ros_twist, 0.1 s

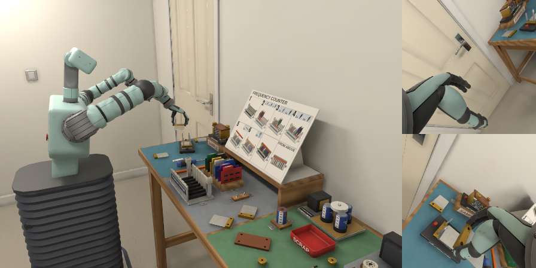R 590 65 145, -2 -1 -100, 92 -39 -1, 51, tips 13 7 105, 17 70 105, 3 70 105. L 505 527 193, 0 0 -100, -99 16 0, 66, tips 13 0 105, 18 -79 105, 3 -79 105. Base. Camera 47 -1482 658, 38 87 -33, 91 -41 -2

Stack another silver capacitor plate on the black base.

right_twist: {linear: {x: 0.080, y: 0.052, z: -0.087}, angular: {x: -0.04, y: 0.02, z: 0.20}}
right_gripper: {position: 0.036}
right_thumb: {thumb_x: 0.000, thumb_y: 0.000, thumb_z: 0.000}
right_index: {index_x: 0.000, index_y: 0.000, index_z: 0.000}
right_middle: {middle_x: 0.000, middle_y: 0.000, middle_z: 0.000}
left_twist: {linear: {x: 0.000, y: 0.000, z: 0.000}, angular: {x: 0.00, y: 0.00, z: 0.00}}
left_gripper: {position: 0.066}
left_thumb: {thumb_x: 0.000, thumb_y: 0.000, thumb_z: 0.000}
left_index: {index_x: 0.000, index_y: 0.000, index_z: 0.000}
left_middle: {middle_x: 0.000, middle_y: 0.000, middle_z: 0.000}
cmd_vel: {linear: {x: 0.000, y: 0.000}, angular: {z: 0.00}}
